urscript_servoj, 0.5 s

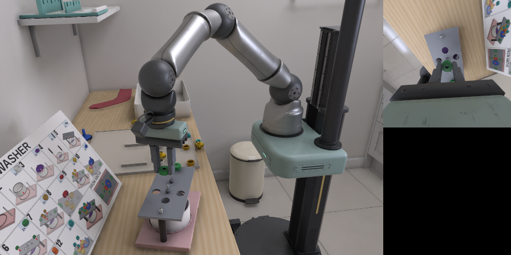R joints -12 45 48 78 -33 72 -5, 498 386 983, 0 0 -100, 92 -39 0, 26. Torso joints 485. Base. Camera 489 995 1372, -9 -90 -42, -99 11 -3
servoj([-0.2097, 0.7799, 0.8350, 1.3541, -0.5760, 1.2613, -0.0936])
rq_move(195)
set_torso([0.485])
set_base([0.000, 0.000, 0.0000])

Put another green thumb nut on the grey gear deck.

servoj([-0.3627, 0.9560, 0.8243, 1.1170, -0.6634, 1.3254, -0.1985])
rq_move(255)
